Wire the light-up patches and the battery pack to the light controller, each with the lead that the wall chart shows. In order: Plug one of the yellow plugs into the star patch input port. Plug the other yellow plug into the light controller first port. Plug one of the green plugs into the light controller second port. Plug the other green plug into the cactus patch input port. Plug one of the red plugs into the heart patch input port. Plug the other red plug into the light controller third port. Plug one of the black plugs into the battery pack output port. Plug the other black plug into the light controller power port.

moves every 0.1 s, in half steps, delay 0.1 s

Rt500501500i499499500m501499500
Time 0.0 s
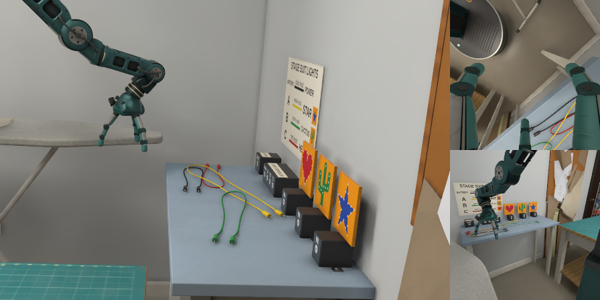C512 R428594713500600500596500529148t500416653i573542653m427542653e390511693

Rt500504500i494497501m506497501
Rt500523506i481489505m519489505
Rt500528507i481489505m519489505
Rt500528504i481489503m519489503
Rt500532500i481489501m519489501
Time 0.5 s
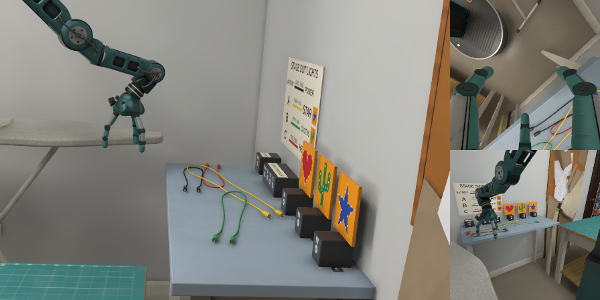C512 R428594713500600500596500529115t500436658i558533657m442533657e390511693

Rt500535494i481489500m519489500
Rt500534490i481489498m519489498
Rt500532486i481489497m519489497
Rt500529481i482490495m518490495
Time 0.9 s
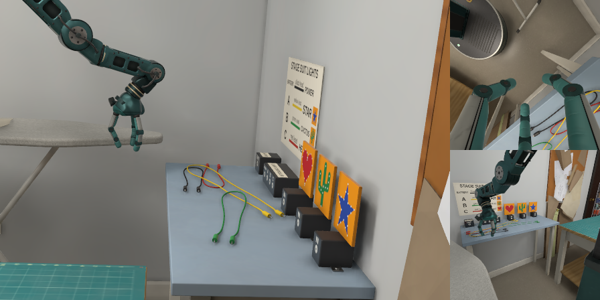C512 R428594713500600500596500529052t500478654i535520657m465520657e390511693

Rt500526478
Rt500521480
Rt500517484
Rt500514486
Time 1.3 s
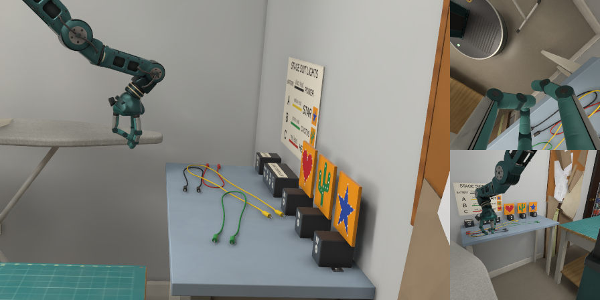C512 R428594713500600500596500529020t500513629i518510653m482510653e390511693

R501502498501502498500t500510482
R502506494501506496500t500506489
R504512487502514492500t500502494
R509520480502520488500t500500496
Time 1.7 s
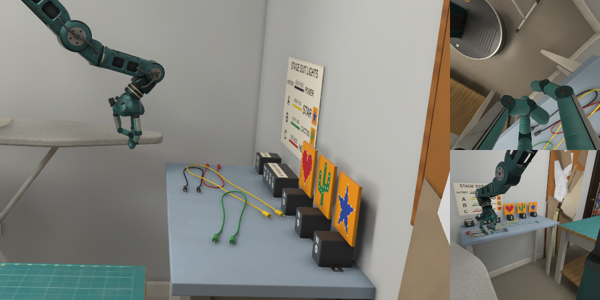C512 R429594713501600500596499527029t500529609i517510652m483510652e389512692

R502524469502528482500
R491526462503536478500t500499496
R468522456502540475500
R445512455500540473500
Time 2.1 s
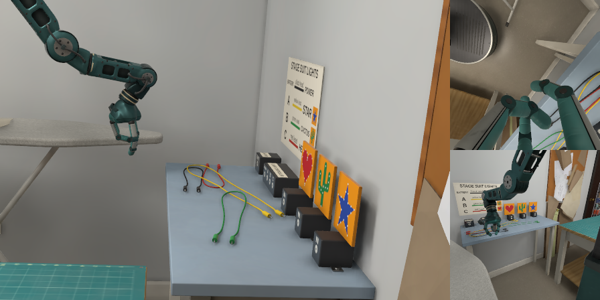C512 R429599707514599501599486507029t500529605i517510652m483510652e379522685

R424502455498538474500
R410494454495538475500
R403488456495536477500
R401486460494532479500t500501501
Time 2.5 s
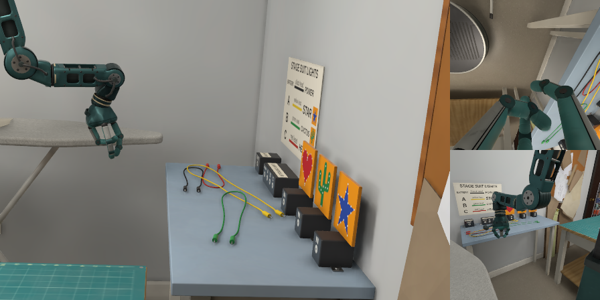C512 R415600696531595493592468479029t500528603i517510652m483510652e352534674

R410486465495526484500t500501502
R425488472495520488500t500501502
R444490478494514492500t500501502
R463492486496510494500
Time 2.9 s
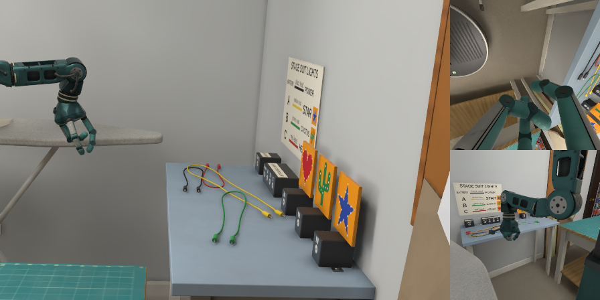C512 R396597688540590482581456462030t500529605i517510652m483510652e327536665

R477496493t500500501
hold
R500500500500500500500
hold
